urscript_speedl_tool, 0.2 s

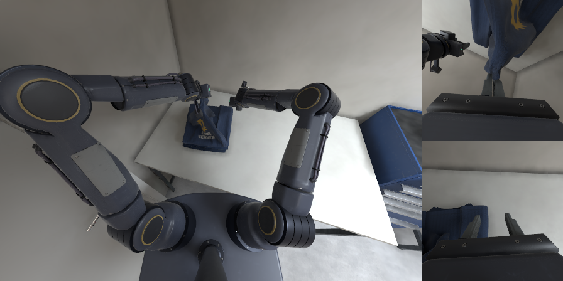R 165 618 656, 8 79 61, 99 0 -13, 56. L -41 449 541, 18 71 68, -97 24 2, 3. Base. Head 0 57. Camera 1588, 0 84 54, 100 0 0

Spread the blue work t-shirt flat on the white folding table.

speedl(in_tool([0.003, -0.076, 0.045, 0.00, 0.00, 0.00]), a=5) # right
rq_move(133) # right
speedl(in_tool([0.000, 0.000, 0.000, 0.00, 0.00, 0.00]), a=5) # left
rq_move(255) # left
set_base([0.000, 0.000, 0.00])
set_head([0.00, 0.00])
